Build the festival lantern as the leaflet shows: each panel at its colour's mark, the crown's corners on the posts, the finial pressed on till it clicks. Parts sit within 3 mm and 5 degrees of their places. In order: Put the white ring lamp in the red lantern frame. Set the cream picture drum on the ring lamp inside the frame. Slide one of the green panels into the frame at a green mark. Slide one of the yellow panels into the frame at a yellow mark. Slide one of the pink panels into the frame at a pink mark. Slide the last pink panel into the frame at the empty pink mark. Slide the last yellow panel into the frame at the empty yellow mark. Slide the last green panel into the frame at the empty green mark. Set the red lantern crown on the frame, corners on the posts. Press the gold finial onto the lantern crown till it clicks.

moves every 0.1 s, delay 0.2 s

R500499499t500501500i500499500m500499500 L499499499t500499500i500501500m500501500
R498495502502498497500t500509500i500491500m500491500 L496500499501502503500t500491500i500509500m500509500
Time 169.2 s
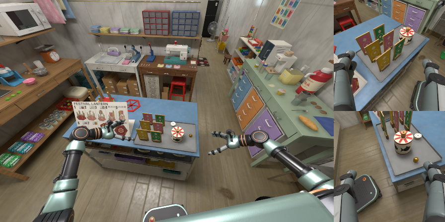C547 R565660334427563526540510591126t500425646i512574647m488574647e620598244 L434648349567555550558503419126t500575645i512426647m488426647e408626242

R496488506505495493500t500512500i500488500m500488500 L490502498503504508500t500488500i500512500m500512500
R494480511508491488500t500511500i500489500m500489500 L483505498505507514500t500489500i500511500m500511500
R492474516510487483500t500508499i500490499m500490499 L477508498507510520500t500492500i500511500m500511500
R490469520512485479500t500506500i500489500m500489500 L472509498508513524500t500493500i500511500m500511500
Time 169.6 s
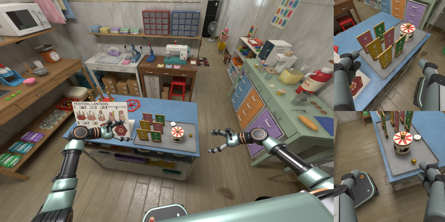C547 R564656337431568525534501594108t500436646i512562647m488562647e621597247 L431650349563561548552513416109t500564646i512438647m488438647e406625243

R489466522514484477500t500506500i500489500m500489500 L468509497509514526500t500494500i500511500m500511500
R490465522515484477500t500506500i500488500m500488500 L466507497508515526500t500494500i500511500m500511500
R490465522515484477500t500507500i500489500m500489500 L465506495507515527500t500494500i500511500m500511500
R490465522515484476500t500508500i500489500m500489500 L464503495505516527500t500493500i500511500m500511500
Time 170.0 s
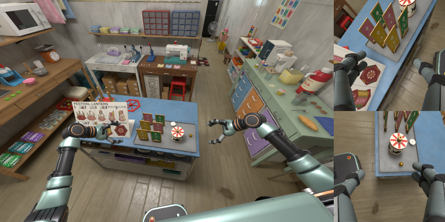C547 R560643346449582526508475596088t500444646i512549647m488549647e616602256 L418654348548575545525538411089t500556646i512450647m488450647e403623244

R489466521514484477500t500508500i500488500m500488500 L462502495504516527500t500492500i500511500m500511500
R489467521514484477500t500509500i500488500m500488500 L462500495503517526500t500491500i500505500m500505500
R489467521514484477500t500509500i500495500m500495500 L461499494501517526500t500491500i500505500m500505500
R490469519513485478500t500509500i500496500m500496500 L460496493500517526500t500491500i500504500m500504500
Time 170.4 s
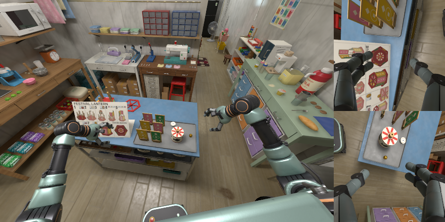C547 R557629357472589535474458587065t500453646i512535647m488535647e599613270 L401656347526587542486546412068t500547646i512462647m488462647e399621245

R492472516512486480500t500511500 L459494492498517526500t500491500
R494477513510488483500t500503499i500495499m500495499 L457491491497518527500t500496499i500505499m500505499
R496484509507492488500t500513497i500487497m500487497 L458489491495518526500t500487497i500512498m500512498
R498491505504496493500t500503500i500498500m500498500 L460488491494516524500t500498500i500499500m500499500
